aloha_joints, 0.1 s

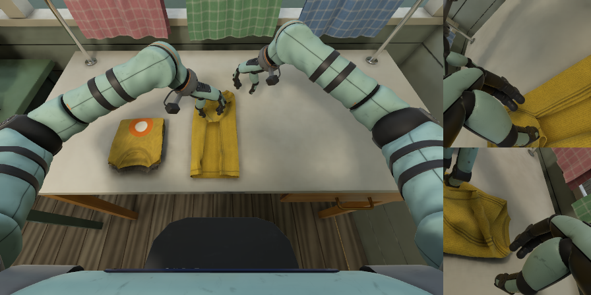R joints 64 38 -44 84 92 -78 13, 576 -75 924, 0 -1 -100, 55 83 -1, 33, tips 13 17 105, 18 62 105, 3 62 105. L joints 61 41 -48 104 96 -78 14, 474 31 924, 0 -1 -100, -30 95 -1, 33, tips 12 -17 104, 18 -62 105, 3 -62 105. Torso joints 243. Base. Head 0 54. Camera 130 0 1350, 47 0 -88, 0 -100 0
[1.059, 0.719, -0.845, 1.810, 1.670, -1.358, 0.238, 0.41, 0.012, -0.017, 0.104, 0.018, -0.062, 0.105, 0.003, -0.062, 0.105, 1.109, 0.664, -0.764, 1.475, 1.605, -1.360, 0.226, 0.41, 0.013, 0.017, 0.105, 0.018, 0.062, 0.105, 0.003, 0.062, 0.105, 0.243, 0.000, 0.000, 0.000, 0.000, 0.950]

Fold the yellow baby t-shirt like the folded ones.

[1.064, 0.727, -0.821, 1.771, 1.619, -1.369, 0.329, 0.41, 0.012, -0.017, 0.104, 0.018, -0.063, 0.105, 0.003, -0.062, 0.105, 1.117, 0.661, -0.772, 1.485, 1.536, -1.341, 0.334, 0.41, 0.013, 0.017, 0.105, 0.018, 0.062, 0.105, 0.003, 0.063, 0.105, 0.243, 0.000, 0.000, 0.000, 0.002, 0.948]
